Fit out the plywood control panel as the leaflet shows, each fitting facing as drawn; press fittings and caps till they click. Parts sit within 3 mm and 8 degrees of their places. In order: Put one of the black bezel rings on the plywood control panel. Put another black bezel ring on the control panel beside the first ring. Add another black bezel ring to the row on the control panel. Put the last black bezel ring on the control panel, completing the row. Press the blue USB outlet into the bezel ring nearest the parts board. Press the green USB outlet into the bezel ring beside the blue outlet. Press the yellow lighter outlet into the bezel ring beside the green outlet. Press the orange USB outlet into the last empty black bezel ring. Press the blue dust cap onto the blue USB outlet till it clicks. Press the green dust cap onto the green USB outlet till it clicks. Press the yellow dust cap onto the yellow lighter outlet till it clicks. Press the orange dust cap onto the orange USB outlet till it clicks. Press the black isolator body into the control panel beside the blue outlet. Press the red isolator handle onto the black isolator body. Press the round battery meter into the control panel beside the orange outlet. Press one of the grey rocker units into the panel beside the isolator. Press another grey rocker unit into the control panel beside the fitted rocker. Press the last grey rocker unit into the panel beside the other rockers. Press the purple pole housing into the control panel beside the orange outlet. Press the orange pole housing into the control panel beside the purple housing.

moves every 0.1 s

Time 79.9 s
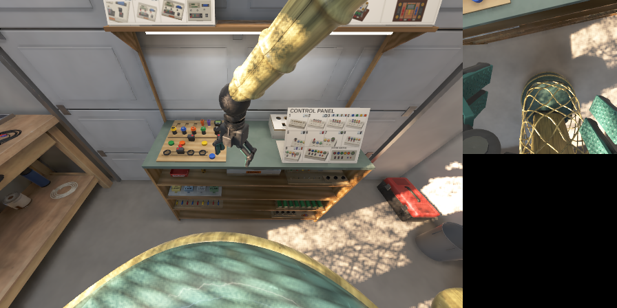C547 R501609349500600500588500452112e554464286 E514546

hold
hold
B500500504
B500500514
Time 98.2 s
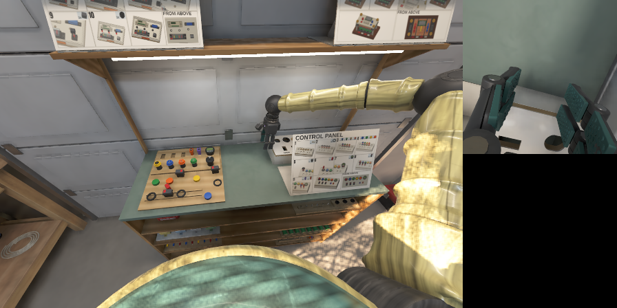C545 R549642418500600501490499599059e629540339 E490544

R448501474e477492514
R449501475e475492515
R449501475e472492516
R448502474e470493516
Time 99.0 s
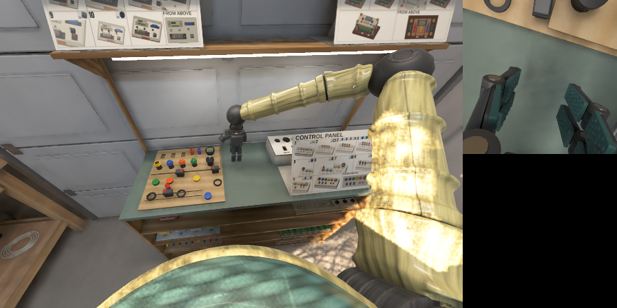C545 R504643397501600501489500599059e603533353 E490544

R449501475e461494514
R449501475e460495513
R449501475e458496512
R449501475e457497511
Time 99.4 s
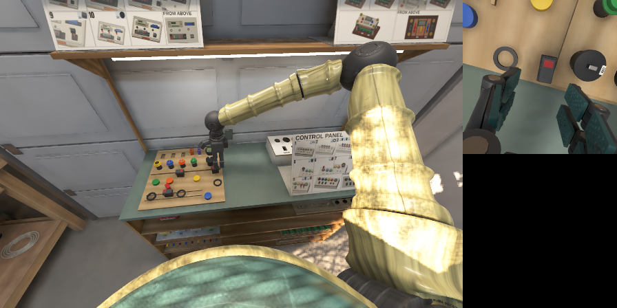C545 R479644385500600501489499599059e585530359 E490544

R449502474e455499510
R449502474e454499508
R449502475e453499506
R449502475e452500505
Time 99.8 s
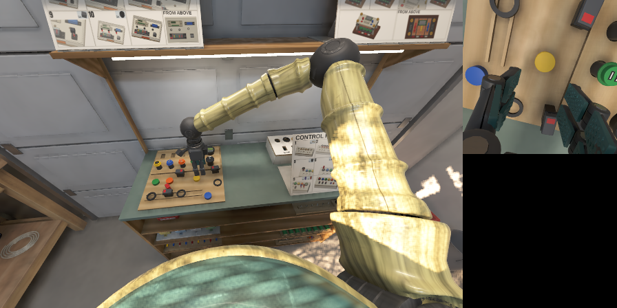C545 R457645374501600501489500599059e564529363 E490544

R449502475e452500503
R449502475e452503502
R449503475e452505500
R449504474e451505498
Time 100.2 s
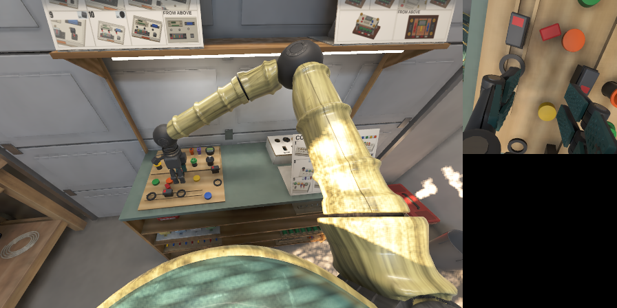C545 R438646365500600501489499599059e543530364 E490544

R449505474e452507497
R449506474
R451509476
R453514477e453515493
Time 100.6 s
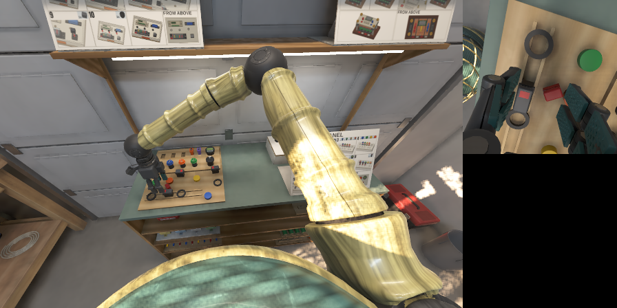C545 R413650353501600501489499599059e520533361 E490544

R457518479e458520494
R471520486
R485519492
R495512497500500501500
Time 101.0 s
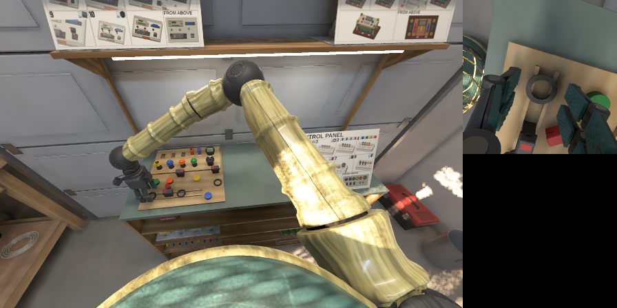C545 R402658348500600500489500599059e506540359 E490544

R499504500
hold
hold
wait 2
R501500500
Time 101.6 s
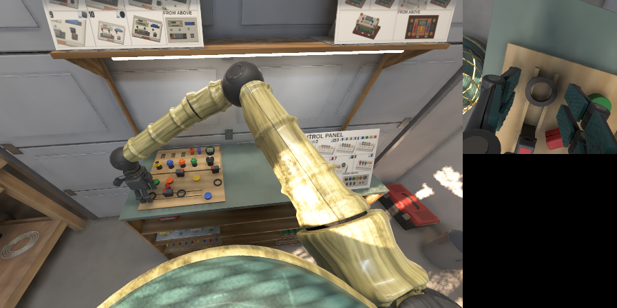C545 R402658348500600500489500599059e506541359 E490544

hold
R501500500
hold
hold
R500505501
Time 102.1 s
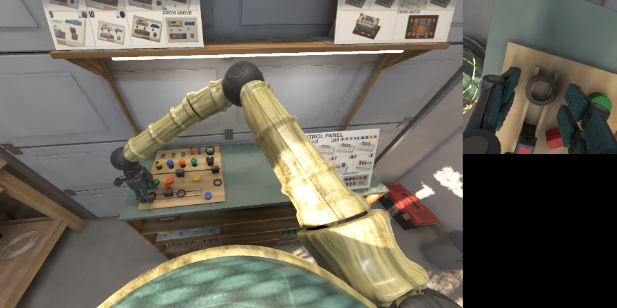C545 R402658348500600500489500599059e506541359 E490544

R500509502
R500509501
R500506500
R500503500
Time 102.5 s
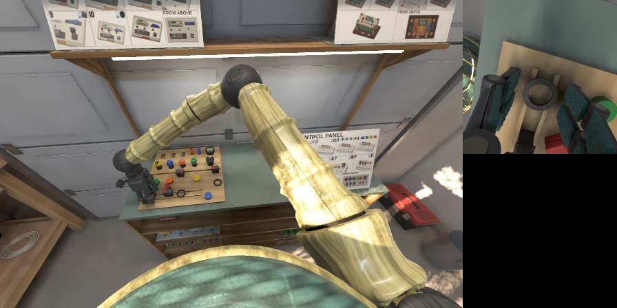C545 R402662348500600500489500599059e505543360 E490544

hold
hold
R500499500499500500473
hold
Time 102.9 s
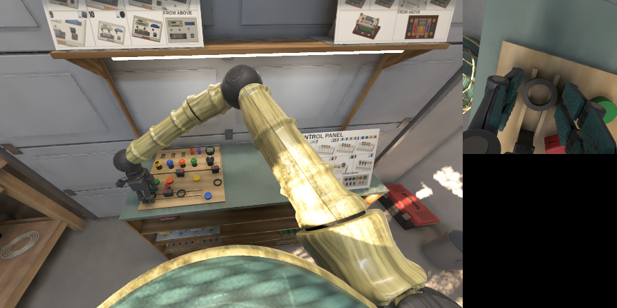C545 R402662349500600500489500599043e505543360 E490544

hold
hold
hold
R500496499
R501490500e503495500
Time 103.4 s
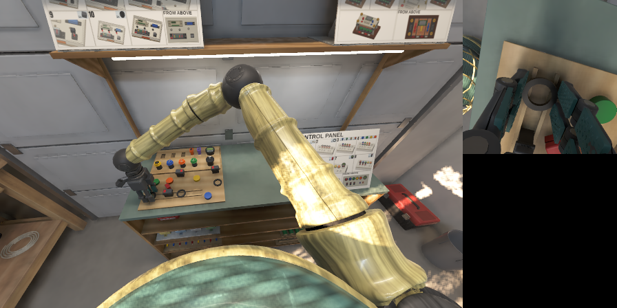C545 R402661348500600500489500599040e505543360 E490544

R504482501e508490500
R509478504e513487501
R521476510e525483503
R534475516e538482506
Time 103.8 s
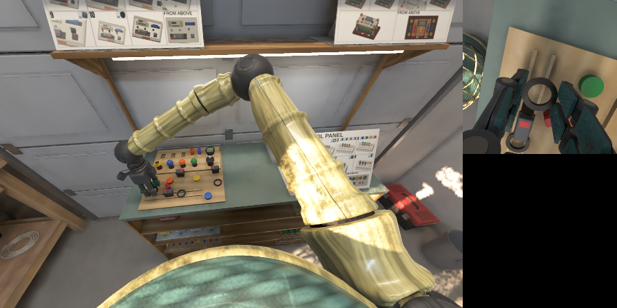C545 R407653351500600500489500599040e512537360 E490544

R543480520e546485508
R547486522e548488507
R549491522e548491506
R549493522500500499500e548493504
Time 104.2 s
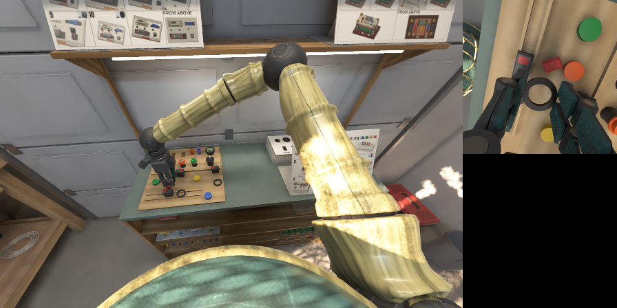C545 R429645360499600500489500599040e533531363 E490544

R549495523e548494503
R549497523e547496501
R549497523e547496499
R549497522e547498498
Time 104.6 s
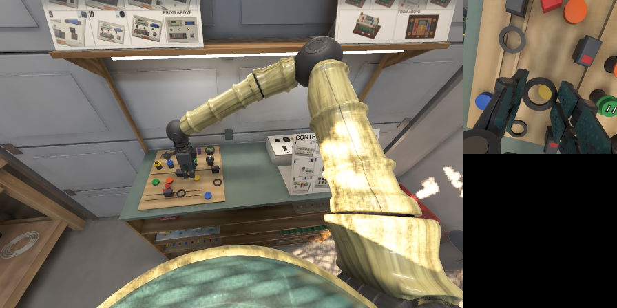C545 R451644370500600500489500599040e554529363 E490544

R549497523e547499497
R549498523e546500495
R549499523e545501493
R549499523e545501491
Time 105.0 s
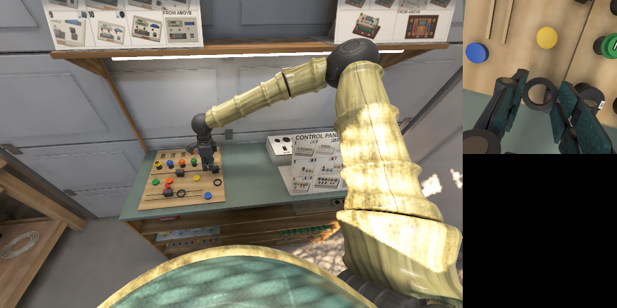C545 R472643380500600500489500599040e575529361 E490544

R549499522e544502490
R549499522e543503489
R549499523e542504488
R549499523e540505487
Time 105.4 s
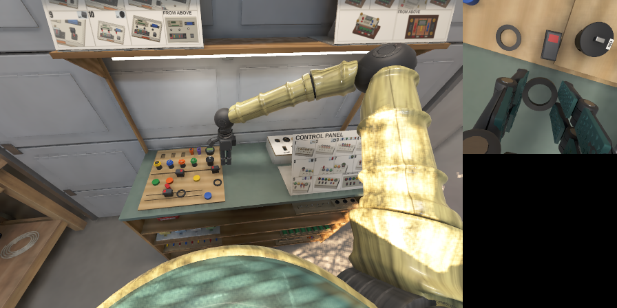C545 R491643388500600499489501599040e594531356 E490544

R548499523e539505486
R549499523e538506485
R549499523e537506484
R548499523501500500500e534506484
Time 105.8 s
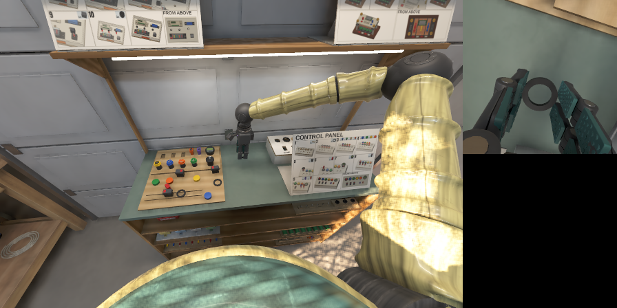C545 R516642399499600499489501599040e610534350 E490544

R549499523e532507484
R549499522e530508484
R549498523e527508484
R548498523e525508485
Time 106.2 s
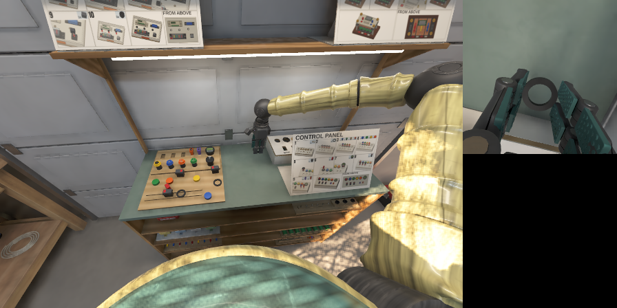C545 R537642409499600500489500599040e624537342 E490544

R549499523e523507485
R549499522e521508486
R548498522e519508487
R549498523e518509488
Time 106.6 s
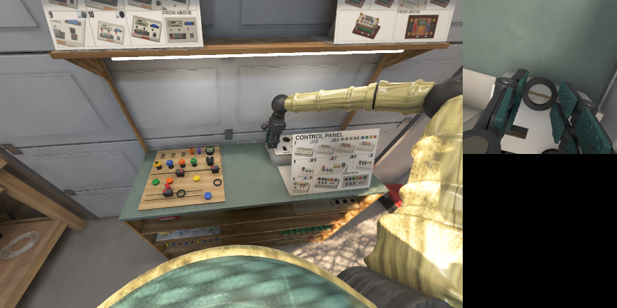C545 R558642418499600500489500599040e633541336 E490544

R549499523e516509489
R548500523e513509491
R548499523e511508492
R548500522e510508493
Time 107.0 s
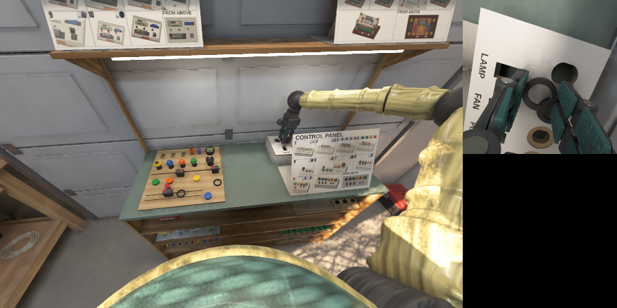C545 R580642428499600499489501599040e639545332 E490544

R546501521e508508495
R541502519e505507497
R530505514
R518507509
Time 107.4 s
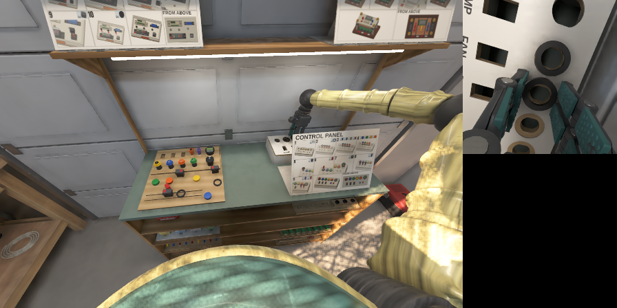C545 R596643435499600499489501599040e642548330 E490544

R508504504
hold
hold
hold
hold
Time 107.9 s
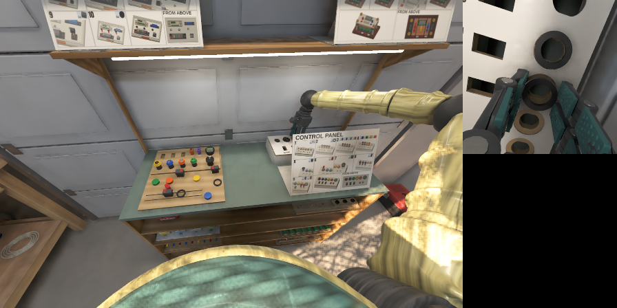C545 R598644436500600500489500599040e642549331 E490544

hold
R498499499
hold
R498499500
hold
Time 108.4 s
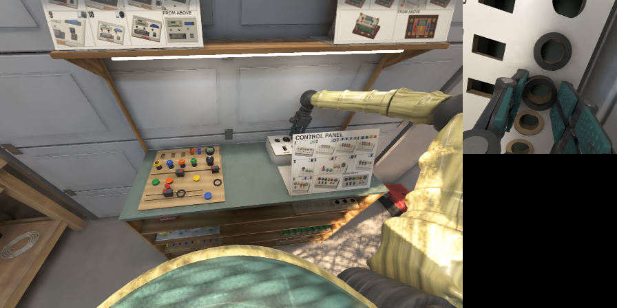C545 R597644436500600500489500599040e642549331 E490544

hold
hold
R499500499
R499502499
R500504499
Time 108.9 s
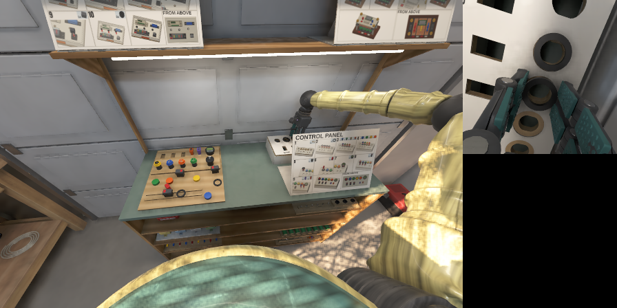C545 R597645436500600500489500599040e642549331 E490544

R500505499
R499505499
R499504499
R499499500
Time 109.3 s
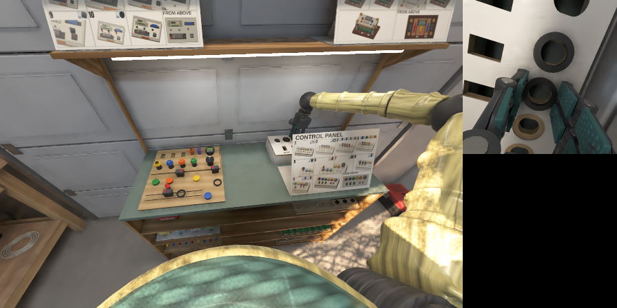C545 R597646436500600500489500599040e641549331 E490544

hold
hold
hold
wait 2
R499499499500500500515
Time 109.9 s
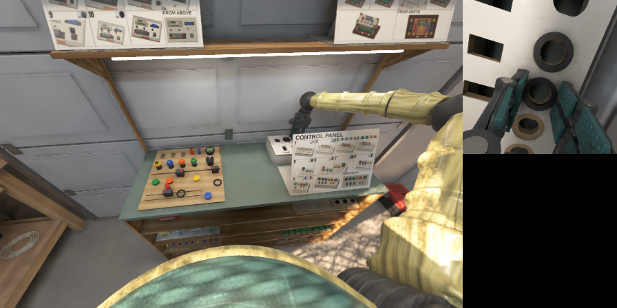C545 R597646436500600500489500599040e641549331 E490544

hold
hold
hold
hold
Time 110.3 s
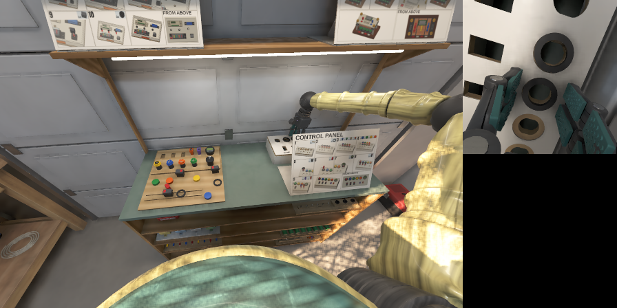C545 R597646435500600500489500599055e642549331 E490544

R500496500
R499491499
R492489495
R483490491
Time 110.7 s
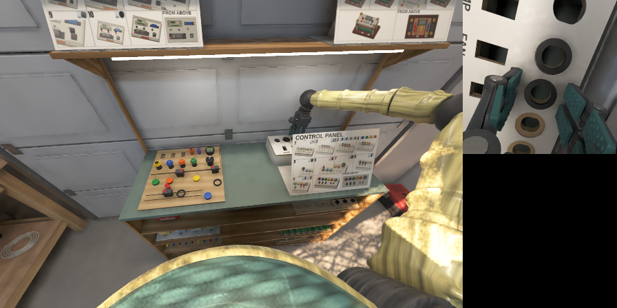C545 R595643434500600500489500599055e642548330 E490544

R471493485
R460496479e498494500
R454498475e496494502
R453500474500500500504e493492504
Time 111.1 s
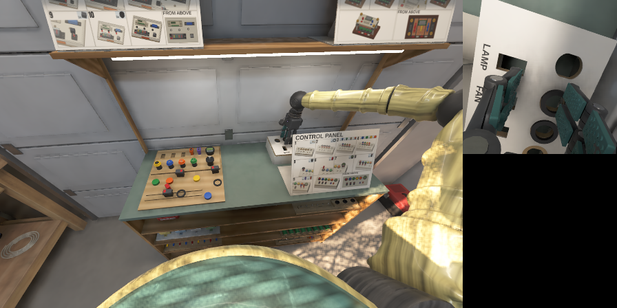C545 R578642426500600500489500599055e641545330 E490544

R452500474e490490506
R451501474e489493508
R452501474e487494510
R453502474e484492511
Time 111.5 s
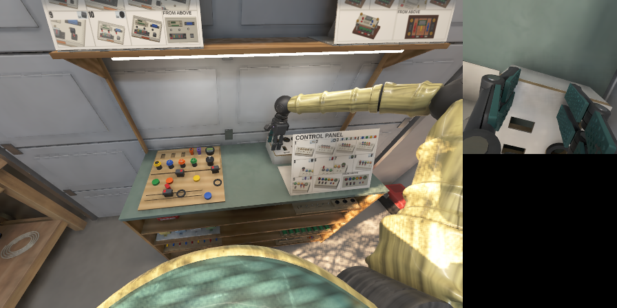C545 R560642416500600500489500599059e636541334 E490544

R453502474e482491512
R452502474e480492514
R452503475e478493515
R452503475e475493516
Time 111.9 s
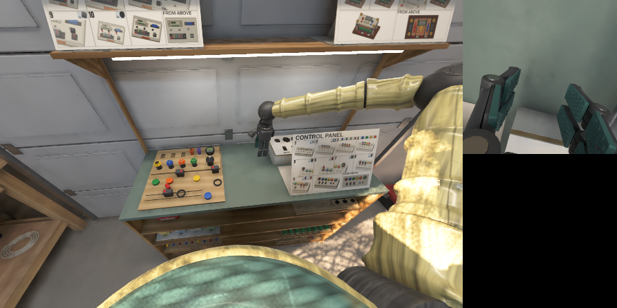C545 R539643405500600501489499599059e627537340 E490544

R452504474e474493516
R452504474e472493517
R453504474e470494517
R453504475e468495517
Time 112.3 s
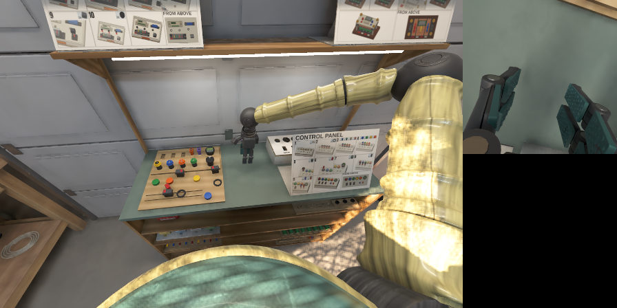C545 R518645395500600501489499599059e615534347 E490544

R452504474499500500500e465495517
R452504475e463496517
R452504474e462496516
R453505474e460497515
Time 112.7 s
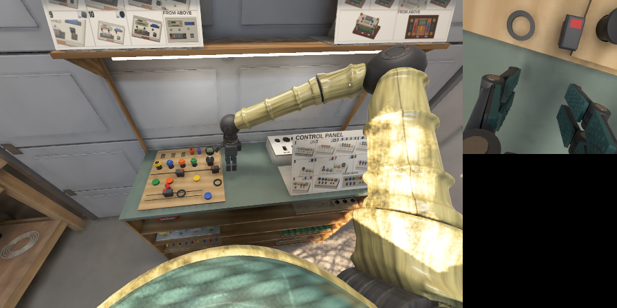C545 R495647382501600500489500599059e598531355 E490544

R453506474e460497514
R452506474e457500514
R453505475e456499512
R453506475e455501511
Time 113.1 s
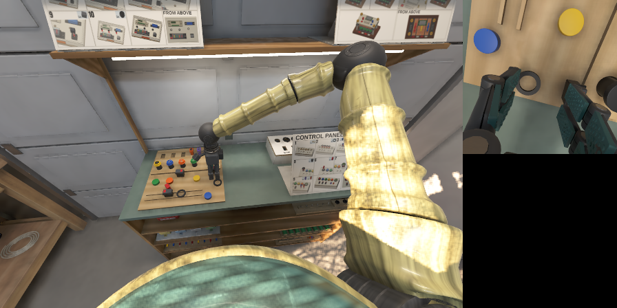C545 R475650372501600500489500599059e579530361 E490544

R453506474e454501509
R453507474e452501507
R453507475e452504506
R454508475e453506505
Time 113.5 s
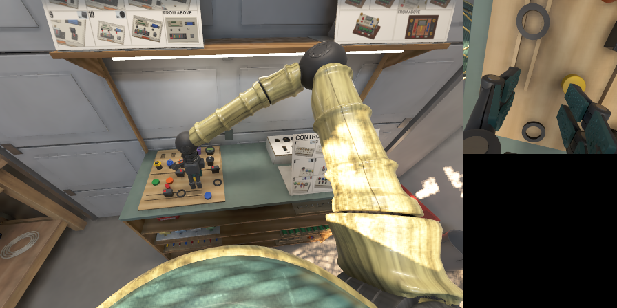C545 R454653361501600500489500599059e558531364 E490544

R456509476e454507503
R459509478e456507501
R469509482e466508500
R480509489e478507500
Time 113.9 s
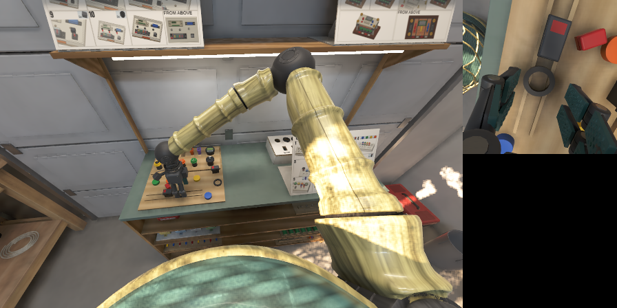C545 R439657353501600500489500599059e540534365 E490544

R490506495e490506501
hold
hold
hold
hold
